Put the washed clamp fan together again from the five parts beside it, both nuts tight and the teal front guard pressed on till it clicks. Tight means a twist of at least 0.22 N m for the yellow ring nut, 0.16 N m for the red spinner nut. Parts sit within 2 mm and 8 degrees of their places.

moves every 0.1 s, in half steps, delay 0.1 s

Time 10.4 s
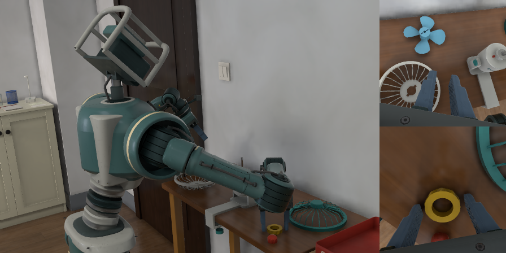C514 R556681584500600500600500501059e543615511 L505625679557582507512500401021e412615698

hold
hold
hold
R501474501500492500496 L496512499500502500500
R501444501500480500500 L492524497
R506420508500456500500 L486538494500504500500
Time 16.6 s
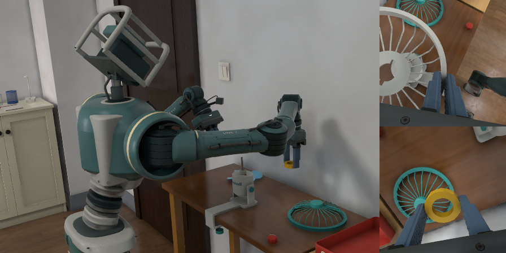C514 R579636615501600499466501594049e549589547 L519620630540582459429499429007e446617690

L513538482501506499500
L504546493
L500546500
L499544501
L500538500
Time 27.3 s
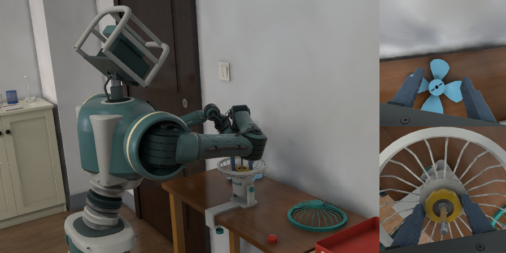C514 R539649644502600500596498527055e537600570 L548646704560579510517500401056e442620690

R500500500500376500500
R500500500500378500500
R500500500500378500500
R500498500500376500500
R500498500500376500500
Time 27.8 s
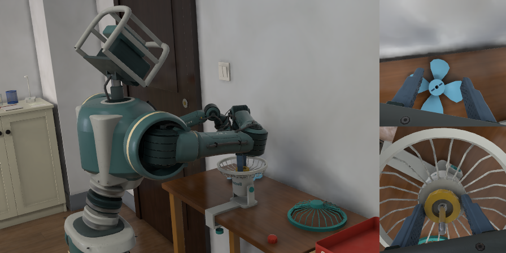C514 R539649644502600500517500598055e538596570 L548646704560579510517500401056e442620690

R500500500500378500500
R500500500500394500491
R500500500500474500500
R499500501501562501500e499512499
R499500501500606500500
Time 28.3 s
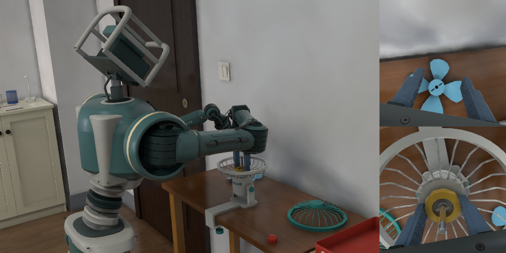C514 R539649644502600500454501589049e538594569 L548646704560579510517500401056e442620690

R499500501500614500500
R499500501500614500496
R499500501500614500500
R499500501500614500500
R499500501500616500500e496516501
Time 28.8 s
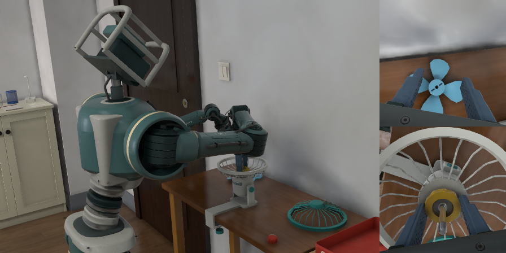C514 R539649644502600500553499585049e538597570 L548646704560579510517500401056e442620690

R499500501500614500500
R499500501500616500500
R499500501500614500500
R499500501500614500500 L500500500
R497500500500616500500
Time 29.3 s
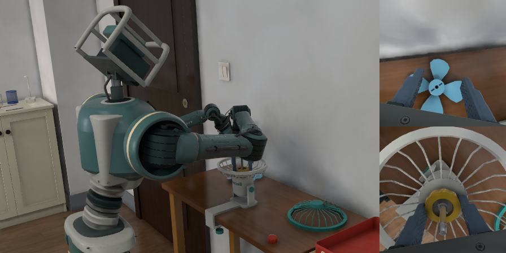C514 R539649644501600500600499496049e537600570 L548646704560579510517500401056e442620690

R497500500500614500500e494520500
R497500500499616499500
R497500500499614499500
R497500500500614500500
R497500500500616500500
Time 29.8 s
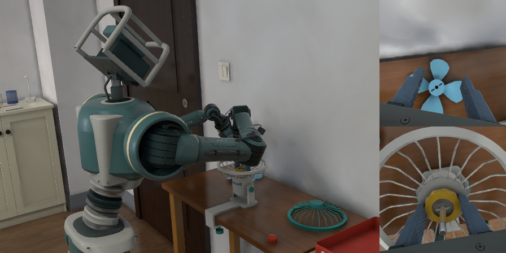C514 R539649644502600500546499411049e536604570 L548646704560579510517500401056e442620690

R497500500499614501500
R497500500499616501500
R497500500499614501500
R499500501499616501500e486522508
R499502501499614501500
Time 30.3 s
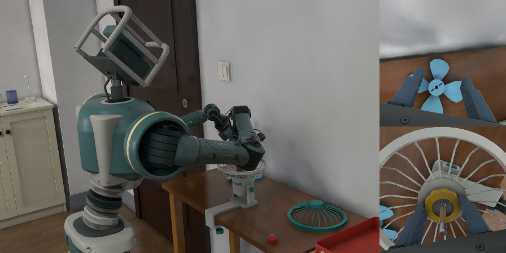C514 R539649644502600500437501422049e534609571 L548646704560579510517500401056e442620690

R499502501500606500500
R499500501500568500500
hold
R499500501500504500500
hold
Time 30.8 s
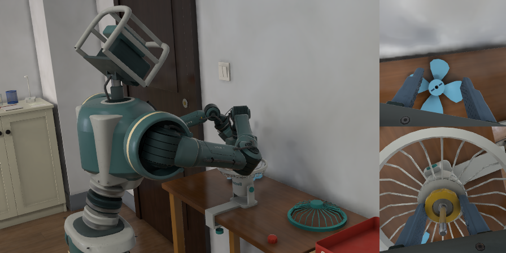C514 R539649644502600500407502464049e532611571 L548646704560579510517500401056e442620690

R499500501500492500510
R499500501500450500507
R500500500500404500500
R501500499500382500500
R500500500500378500500
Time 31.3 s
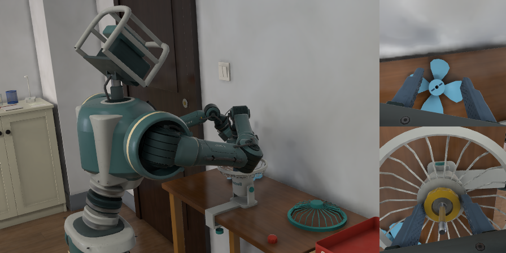C514 R538649644502600500433501426056e533609571 L548646704560579510517500401056e442620690

R500500500500376500500
R500500500500378500500
R500500500501376501500
R500498500501376501500
R500500500500378500500
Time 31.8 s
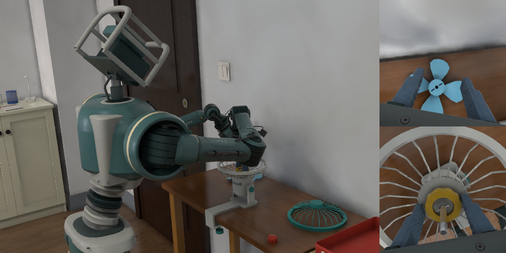C514 R539649644501600500548500412056e536603570 L548646704560579510517500401056e442620690

R500500500500376500500e503490500
R500500500500378500500
R500500500500378500500
R500500500500376500500
R500500500500376500500
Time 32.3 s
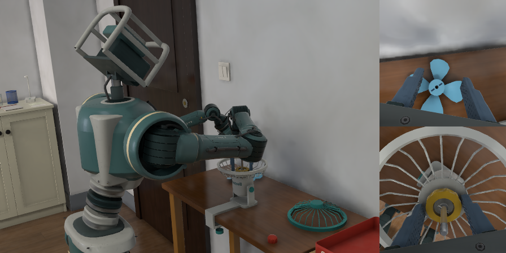C514 R538649644502600500600498494056e537601570 L548646704560579510517500401056e442620690

R500500500501378501500
R501498501501378501500
R500498500500378500500
R500500500500376500500
R500500500500376500500
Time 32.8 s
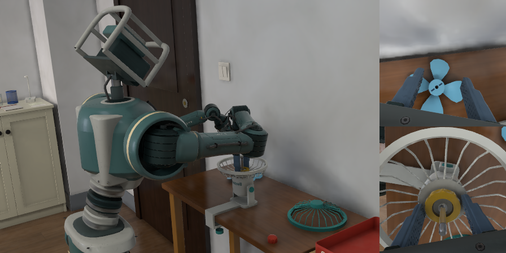C514 R538649644502600500548499588056e538597570 L548646704560579510517500401056e442620690

R500500500500378500500
R499500501500380500500
R500500500500378500500
R500500500500378500500e500500500
R500500500500392500490
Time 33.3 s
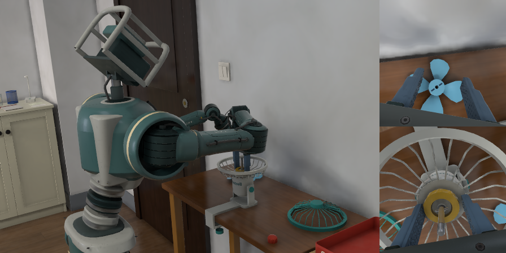C514 R539649644502600500434501575056e538595569 L548646704560579510517500401056e442620690

R500500500500476500500
R500500500500566500500
R497500503500612500500
R499500501500624500500
R499500501500624500500
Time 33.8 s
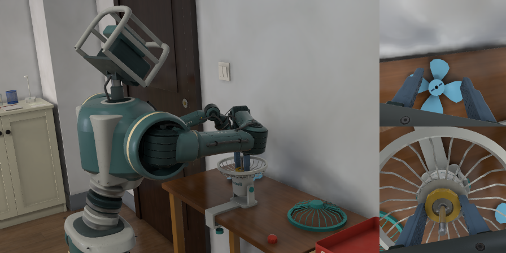C514 R539650644502600500474501597049e538596569 L548646704560579510517500401056e442620690

R499500501500624500500
R499500501500622500500e496516501
R499500501500622500500
R499500501500622500500
R499500501500622500500
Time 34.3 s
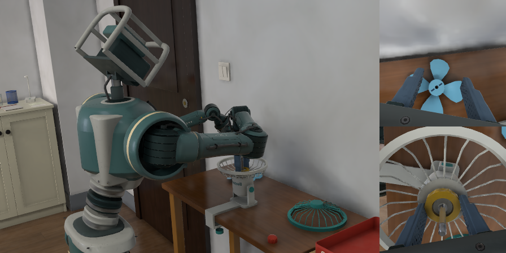C514 R539650644502600500568499573049e538598570 L548646704560579510517500401056e442620690

R499500501500624500500
R499500501500624500500
R499500501500624500500
R499500501500624500500e494518503
R499500501500622500500
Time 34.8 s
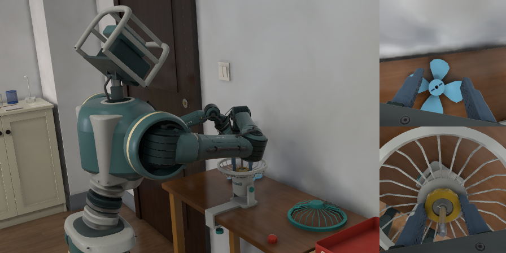C514 R539650644501600500591499459049e537602570 L548646704560579510517500401056e442620690

R499500501499622499500
R499500501499622499500
R499500501500624500500
R499500501500622500500e490520504
R499500501500622500500
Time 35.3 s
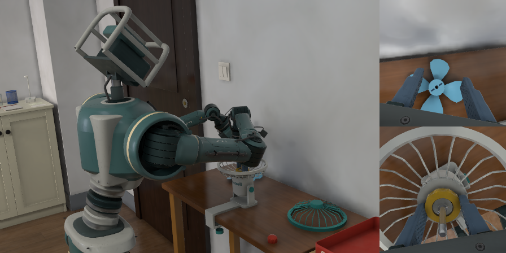C514 R539650644502600501514500401049e536604570 L548646704560579510517500401056e442620690

R499500501499622501500
R500500500499622501500
R500500500500622500500
R500500500497616500500
R500500500499572501500
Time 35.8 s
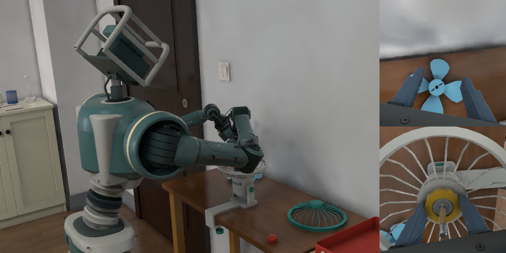C514 R539650644502600501417502444049e533609571 L548646704560579510517500401056e442620690

R500500500500526500500
hold
hold
R500500500500454500507
R500500500500408500500e504492499
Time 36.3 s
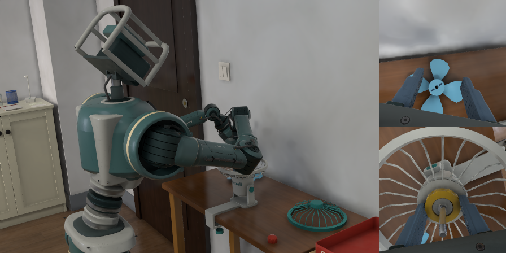C514 R539650644502600500409502459049e532610571 L548646704560579510517500401056e442620690

R500500500500388500500
R499500501500386500500
R500500500500384500500
R500500500501384501500
R500498500501386501500
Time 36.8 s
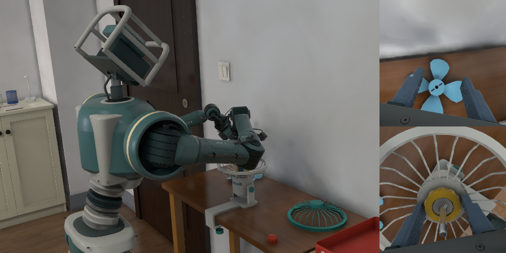C514 R539650644502600500488500401056e534607571 L548646704560579510517500401056e442620690

R500500500500386500500
R500500500500386500500
R500500500500384500500
R500498500500386500500
R499500501501384501500
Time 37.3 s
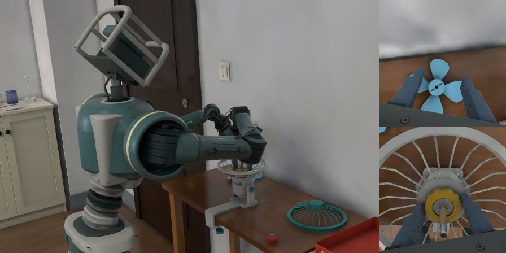C514 R539650644502600500585498448056e536601570 L548646704560579510517500401056e442620690

R500500500501384501500
R500500500500384500500e501498496
R500500500500386500500
R499500501500384500500
R501498501501384501500
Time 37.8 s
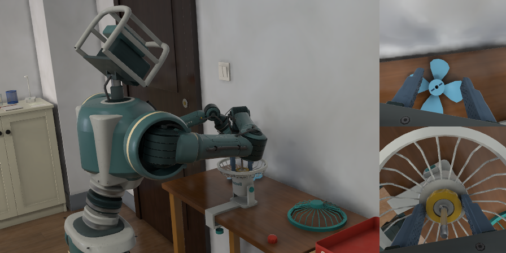C514 R538650644502600500587498549056e537599570 L548646704560579510517500401056e442620690

R500500500501386501500
R501500499500386500500
R500500500500384500500
R500500500500386500500
R500500500500402500491
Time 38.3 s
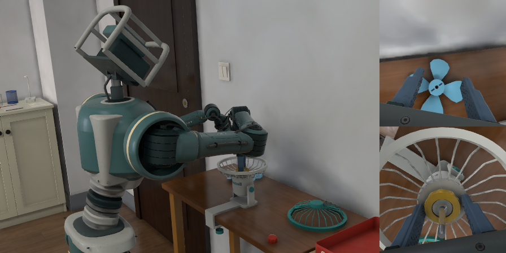C514 R538650644502600500512500599056e538597570 L548646704560579510517500401056e442620690

R500500500500478500500
R499500501500560500500
R499500501500602500500
R499500501500612500500
R499500501500612500496e496516501
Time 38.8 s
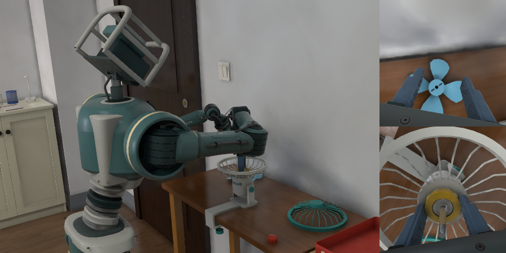C514 R539650644502600500542499591049e538597570 L548646704560579510517500401056e442620690

R499500501500612500500
R499500501500610500500
R499500501500612500500
R499500501500612500500
R499500501500612500500
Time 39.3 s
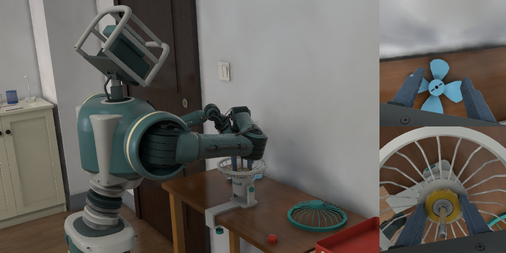C514 R539650644502600500599498511049e537600570 L548646704560579510517500401056e442620690

R499500501500610500500
R497500500500610500500e494520500
R497502500500612500500
R497502500500610500500
R497502500500612500500
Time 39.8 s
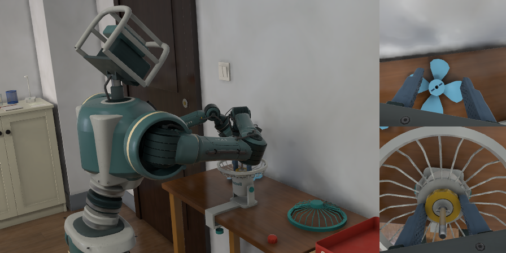C514 R539650644502600500569499428049e536603570 L548646704560579510517500401056e442620690

R497502500499610501500
R497502500499610501500
R497502500499604501500
R497502500500566500500
hold
